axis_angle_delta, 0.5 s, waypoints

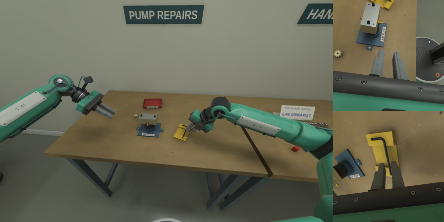R 536 -170 872, 26 43 -87, -43 -75 -50, 13. L 567 214 987, -14 -74 -65, -98 18 -1, 18. Camera 140 -8 1322, 78 -7 -62, -9 -100 0

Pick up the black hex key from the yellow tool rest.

right position: 0.9 1.7 -2.9; rotation: -0.18 0.92 -0.35 0.1
left position: 0.1 0.0 0.0
